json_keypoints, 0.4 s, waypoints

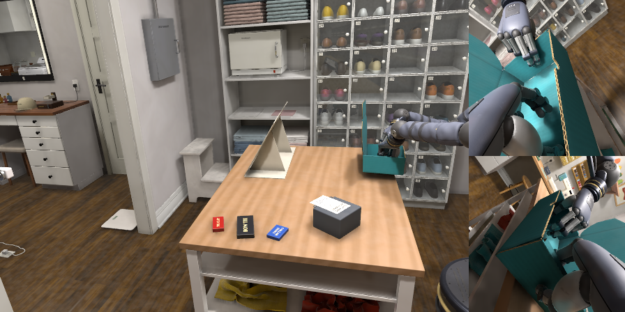R 558 -132 880, 44 26 -86, 1 95 30, 7, tips 17 37 122, 23 60 124, 8 59 124, -10 43 56, -22 42 51. L 555 48 887, 10 1 -99, -13 99 0, 49, tips 15 -14 124, 24 -79 125, 7 -78 125, -10 -40 66, -21 -39 59. Base. Camera 726 1599 1523, 31 -88 -36, -95 -30 -7
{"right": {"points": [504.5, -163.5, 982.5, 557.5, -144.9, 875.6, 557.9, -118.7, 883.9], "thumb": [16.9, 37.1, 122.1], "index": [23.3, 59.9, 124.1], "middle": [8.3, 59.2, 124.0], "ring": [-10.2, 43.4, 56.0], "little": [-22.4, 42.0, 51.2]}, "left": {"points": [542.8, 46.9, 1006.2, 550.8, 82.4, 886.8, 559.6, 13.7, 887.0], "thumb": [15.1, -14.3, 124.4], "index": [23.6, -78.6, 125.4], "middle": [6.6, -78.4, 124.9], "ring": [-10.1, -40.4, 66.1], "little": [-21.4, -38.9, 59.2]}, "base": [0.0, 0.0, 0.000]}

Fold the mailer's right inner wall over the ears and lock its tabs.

{"right": {"points": [504.0, -165.1, 982.3, 557.0, -142.7, 876.5, 557.4, -123.5, 882.7], "thumb": [21.9, 56.5, 114.2], "index": [21.3, 48.1, 119.5], "middle": [5.6, 44.6, 115.6], "ring": [-10.4, 42.6, 56.5], "little": [-22.0, 42.0, 51.2]}, "left": {"points": [540.7, 47.2, 1011.7, 547.7, 82.5, 892.2, 558.3, 15.0, 892.4], "thumb": [15.2, -15.0, 124.4], "index": [23.7, -78.7, 125.4], "middle": [6.6, -78.5, 124.8], "ring": [-10.4, -40.6, 65.7], "little": [-21.2, -38.8, 59.2]}}
